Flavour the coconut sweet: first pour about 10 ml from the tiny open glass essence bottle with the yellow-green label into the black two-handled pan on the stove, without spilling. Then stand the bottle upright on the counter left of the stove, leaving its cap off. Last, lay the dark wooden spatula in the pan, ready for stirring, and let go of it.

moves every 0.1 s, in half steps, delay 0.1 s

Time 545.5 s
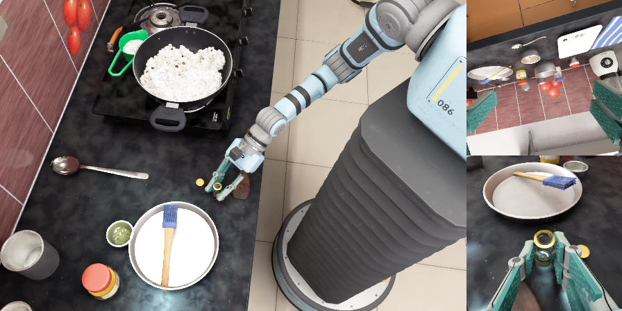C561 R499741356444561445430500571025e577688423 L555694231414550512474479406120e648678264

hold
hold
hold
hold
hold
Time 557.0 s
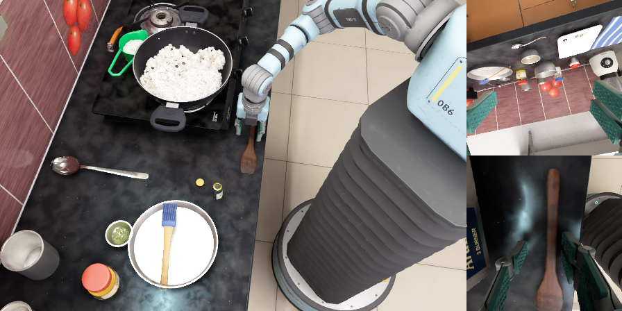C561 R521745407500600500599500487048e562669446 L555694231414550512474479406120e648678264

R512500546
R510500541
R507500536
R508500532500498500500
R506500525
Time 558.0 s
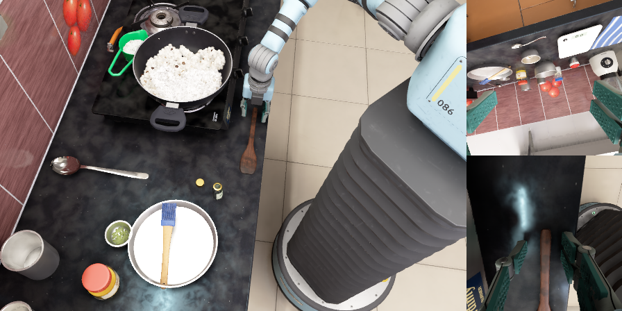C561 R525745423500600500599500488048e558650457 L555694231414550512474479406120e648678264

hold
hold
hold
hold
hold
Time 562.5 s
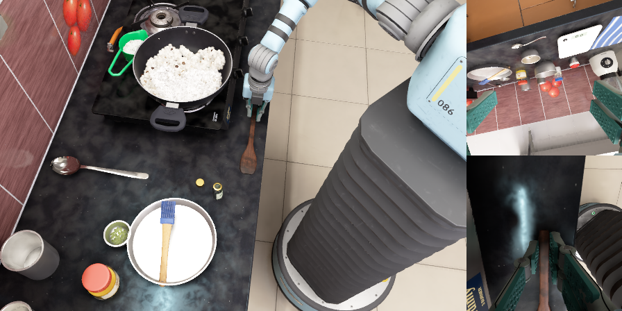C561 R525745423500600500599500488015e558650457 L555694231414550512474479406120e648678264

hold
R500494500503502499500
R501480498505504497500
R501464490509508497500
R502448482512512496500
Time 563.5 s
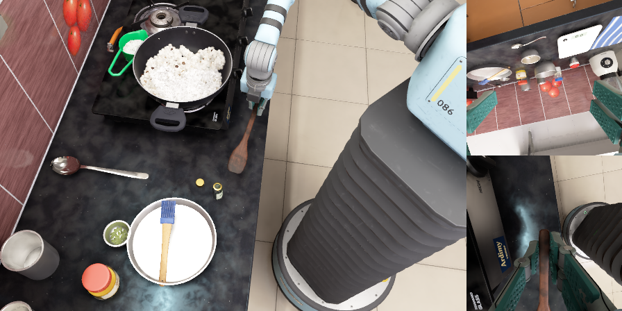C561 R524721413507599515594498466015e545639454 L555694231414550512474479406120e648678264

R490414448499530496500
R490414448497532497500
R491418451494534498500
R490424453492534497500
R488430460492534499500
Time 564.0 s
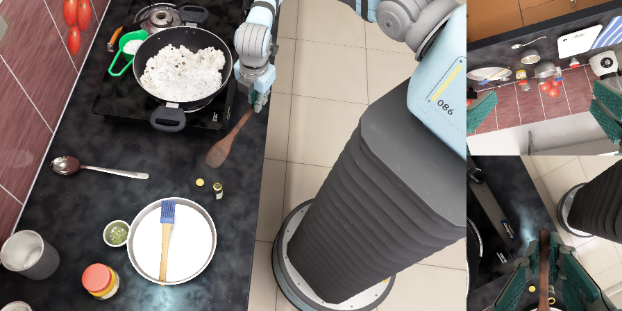C561 R521695398514599508577495437015e537640448 L555694231414550512474479406120e648678264

R486438466492536499500
R488448473492536499500
R486454479494536500500
R485458482494536498500
R482464485494534498500
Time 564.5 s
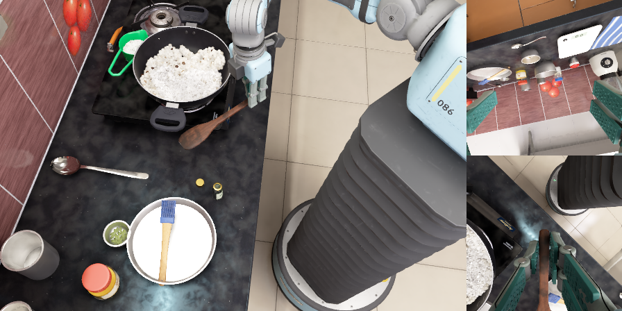C561 R517682391514599499555491417015e534638446 L555694231414550512474479406120e648678264

R480468489496536499500
R480472491496536499500
R478476495497536497500
R478478497497536497500
R477482499499536497500
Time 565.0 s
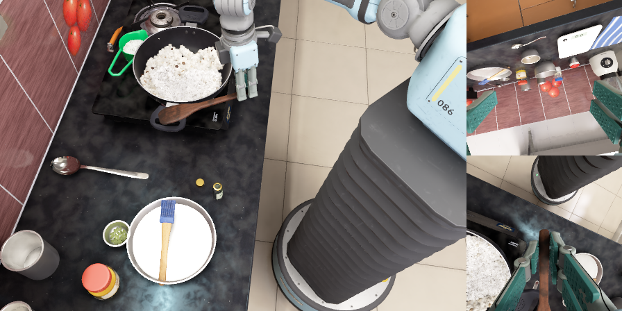C561 R512674390515598490524487404015e532637444 L555694231414550512474479406120e648678264

R474484502499536496500
R473486504499536496500
R475490504499536496500
R477492507499536496500
R476494509499534496500
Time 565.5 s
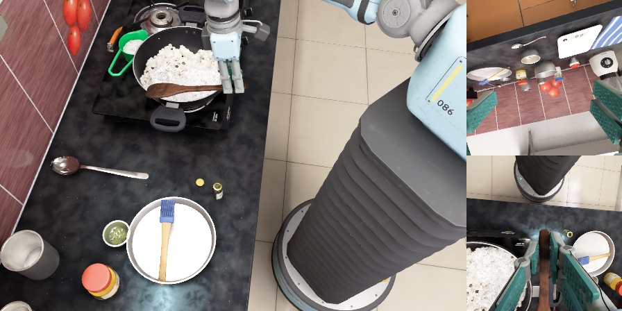C561 R505670390516597484489486402015e531636443 L555694231414550512474479406120e648678264

R477498507501534496500
R477500507501536496500
R477502507502536494500
R477506507500534494500
R479510508502534494500
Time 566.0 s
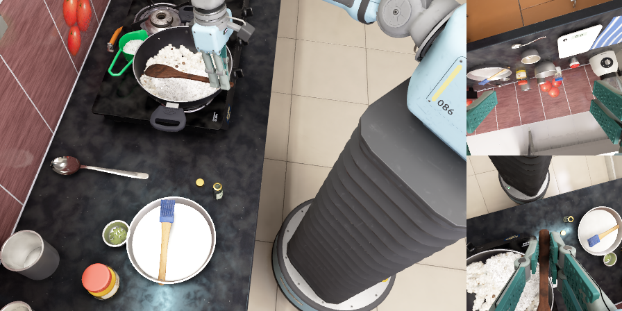C561 R499670393516596479457488411015e531636443 L555694231414550512474479406120e648678264

R479512508502536494500
R480516508501534496500
R481520506502534494500
R484524505502532494500
R486530504502530494500
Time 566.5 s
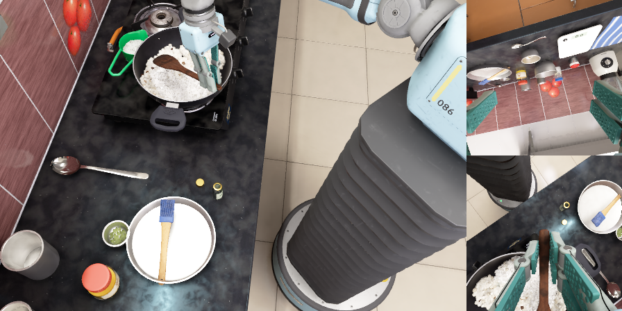C561 R493675395515596475429493430015e531637443 L555694231414550512474479406120e648678264

R489532503502528494500
R491530501501522496500
R496528501503516497500
R498520499503510499500
hold
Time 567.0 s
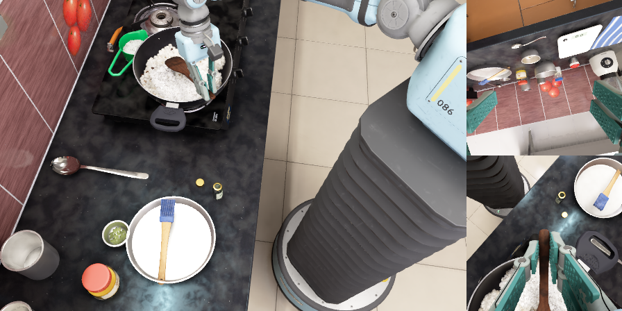C561 R491683396515595474416498446015e532641443 L555694231414550512474479406120e648678264

R500502500
R500500500500500500500
hold
hold
hold
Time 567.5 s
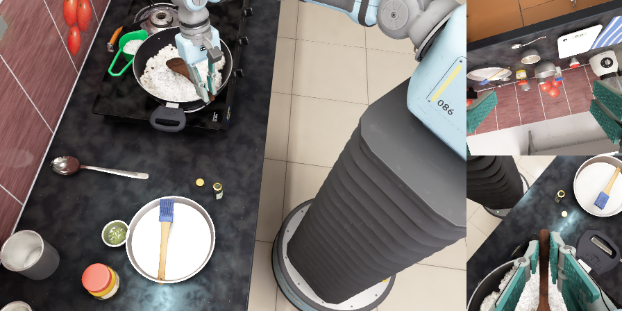C561 R491684395514595473415498447015e532642442 L555694231414550512474479406120e648678264

hold
hold
hold
hold
hold
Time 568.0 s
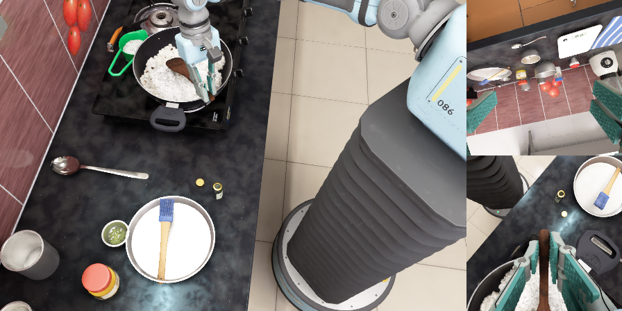C561 R491684395514595473415498447015e532642442 L555694231414550512474479406120e648678264

hold
hold
hold
hold
hold
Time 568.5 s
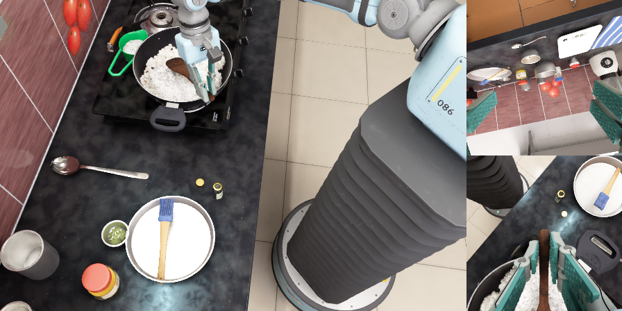C561 R491684395514595473415498447015e532642442 L555694231414550512474479406120e648678264

hold
hold
hold
hold
hold
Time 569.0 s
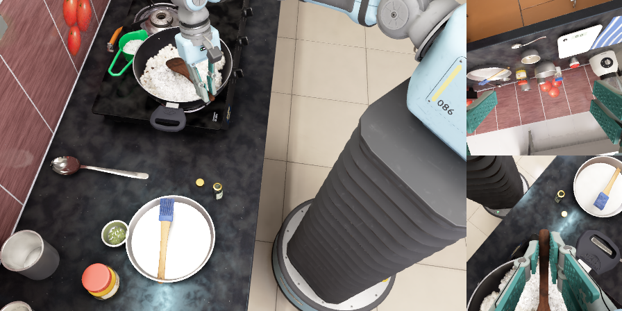C561 R491684395514595473415498447015e532642442 L555694231414550512474479406120e648678264

hold
hold
hold
hold
hold
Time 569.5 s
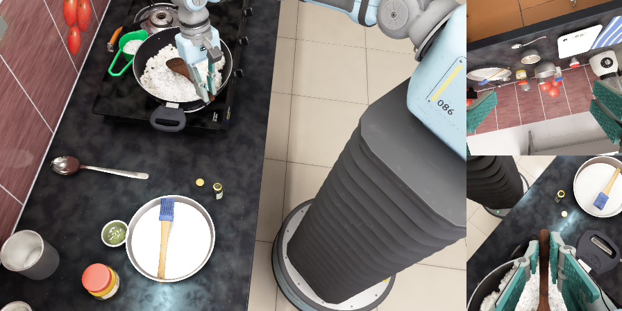C561 R491684395514595473415498447015e532642442 L555694231414550512474479406120e648678264

hold
hold
hold
hold
hold
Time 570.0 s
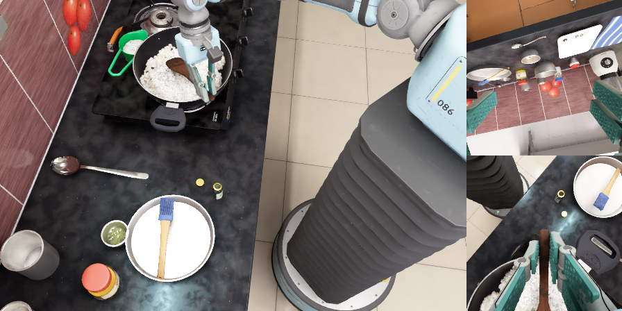C561 R491684395514595473415498447015e532642442 L555694231414550512474479406120e648678264

hold
hold
hold
hold
hold
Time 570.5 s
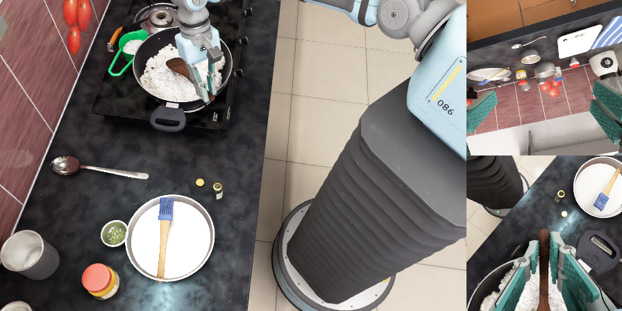C561 R491684395514595473415498447015e532642442 L555694231414550512474479406120e648678264

hold
hold
hold
hold
hold
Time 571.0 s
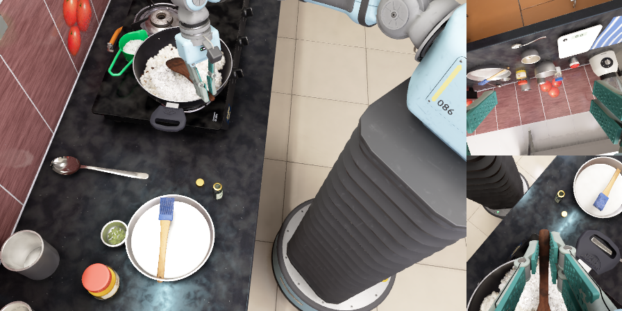C561 R491684395514595473415498447015e532642442 L555694231414550512474479406120e648678264

hold
hold
hold
R502510501501504498500
R500520500501508498500
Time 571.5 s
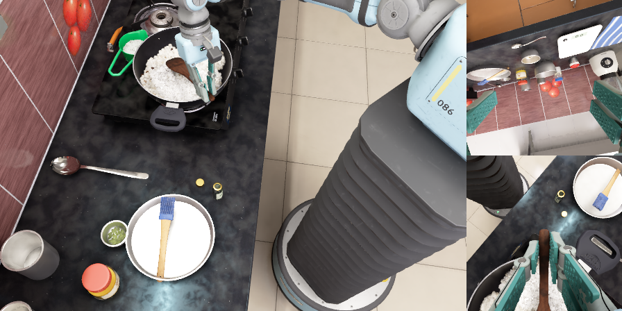C561 R491684395514595473415498447015e532642442 L555694231414550512474479406120e648678264

R500524500501508498500
R500522500501506498500
R500518500500506500500
R500514500500506500500
R500510500
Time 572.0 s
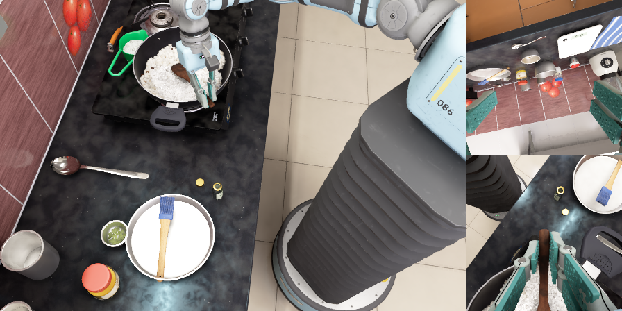C561 R491690395514595473412500453015e533644442 L555694231414550512474479406120e648678264

R500508500500502500500
hold
hold
hold
hold
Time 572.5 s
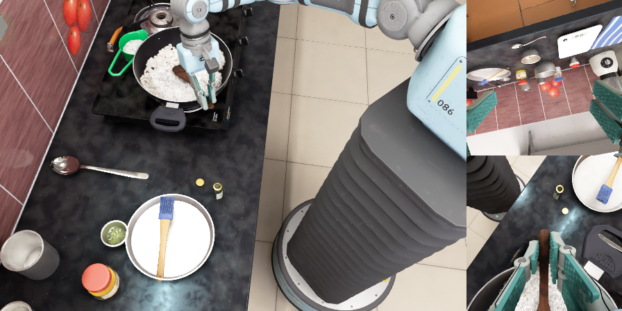C561 R491692395514595472411500454015e533645443 L555694231414550512474479406120e648678264

R500500500501500498525
hold
hold
hold
hold
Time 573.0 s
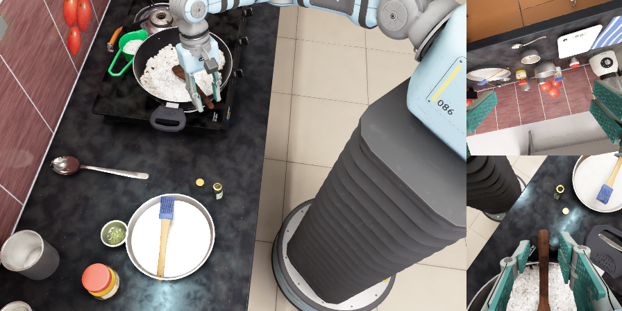C561 R490692395515595473411501454040e533645442 L555694231414550512474479406120e648678264

hold
R500496500499500502510
R500482500
R500466500502500501500
R503450499505500504500
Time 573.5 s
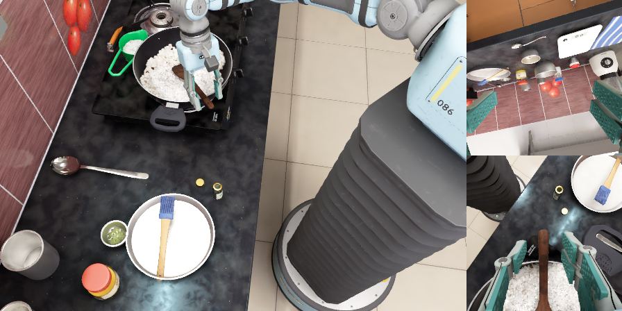C561 R490689395514595473411500454050e533644443 L555694231414550512474479406120e648678264

R505438497508500507500
R515432492513500513500
R526436485517498518500
R534448482517498518500
R534464482514498515500
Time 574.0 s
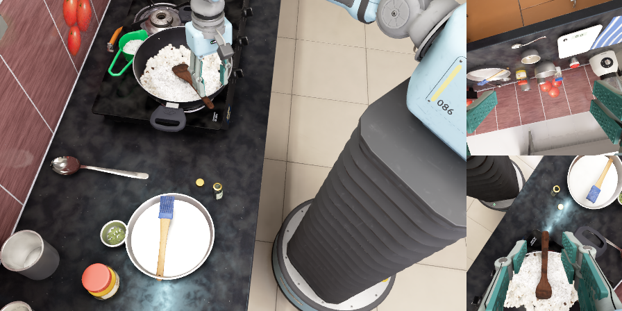C561 R494672393502599485412494453050e531636444 L555694231414550512474479406120e648678264

R530476485509498511500
R524484491506498508500
R514492496503500505500
hold
hold
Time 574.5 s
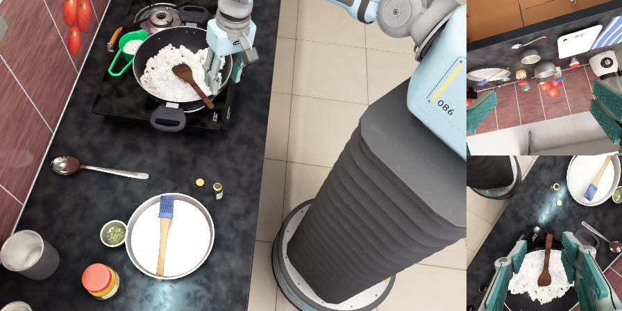C561 R501667390491599492413489452050e531635443 L555694231414550512474479406120e648678264

hold
hold
hold
hold
hold
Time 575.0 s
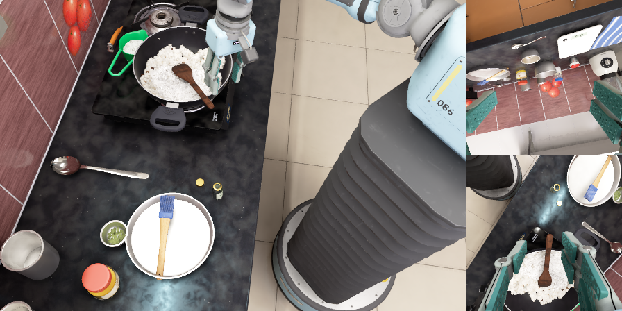C561 R500667390492599492413489452050e531635443 L555694231414550512474479406120e648678264

hold
hold
hold
hold
hold
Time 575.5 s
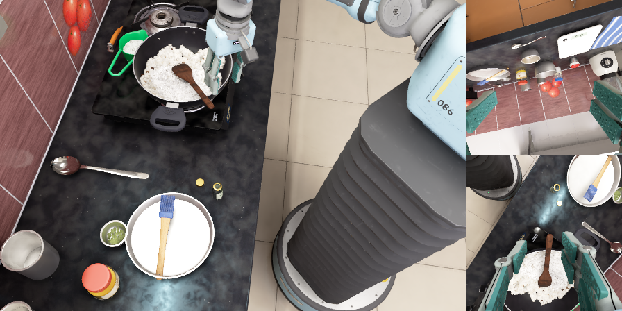C561 R500667390492599492413489452050e531635443 L555694231414550512474479406120e648678264

hold
hold
hold
hold
hold
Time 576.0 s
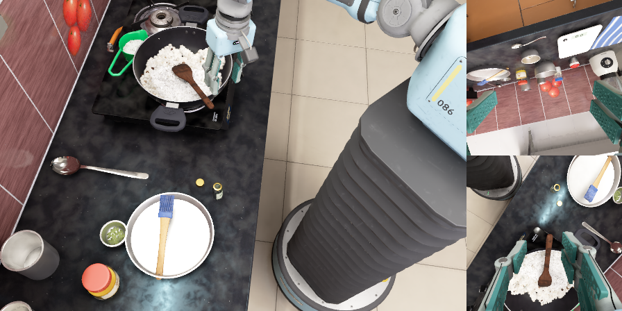C561 R501667390492599492413489452050e531635443 L555694231414550512474479406120e648678264

hold
hold
hold
hold
hold
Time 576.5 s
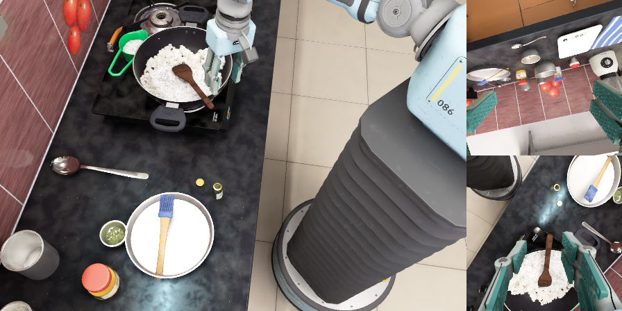C561 R500667390492599492413489452050e531635443 L555694231414550512474479406120e648678264

done
